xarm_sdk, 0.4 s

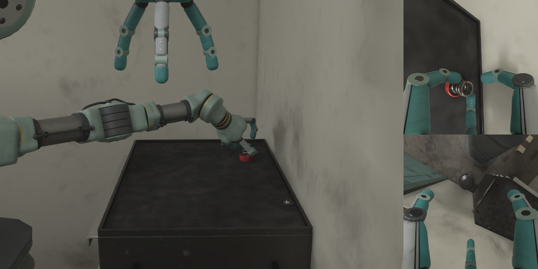R 452 48 385, 0 0 -100, 0 100 0, 142, tips 0 -82 147, 71 41 147, -71 41 147. L 669 752 44, 58 50 -64, 49 41 77, 40, tips 0 28 132, 24 -14 132, -24 -14 132. Camera 492 -645 474, 2 96 -27, 100 -2 0
right.set_servo_cartesian([451.6, 48.3, 384.9, -179.9, -0.1, -179.9])
right.set_gripper_position(850)
right.move_thumb(0.0, -81.8, 146.7)
right.move_index(70.7, 40.8, 146.7)
right.move_middle(-70.7, 40.8, 146.7)
left.set_servo_cartesian([669.2, 751.7, 44.4, 129.8, -0.1, 130.5])
left.set_gripper_position(237)
left.move_thumb(0.0, 28.2, 132.3)
left.move_index(24.1, -13.6, 132.3)
left.move_middle(-24.1, -13.6, 132.5)

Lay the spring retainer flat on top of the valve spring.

right.set_servo_cartesian([451.3, 48.2, 385.1, -179.9, -0.1, -179.9])
left.set_servo_cartesian([670.9, 722.9, 89.8, 131.4, -0.3, 126.8])
left.set_gripper_position(253)
left.move_thumb(0.0, 29.0, 132.4)
left.move_index(25.1, -14.6, 132.3)
left.move_middle(-25.1, -14.6, 132.4)
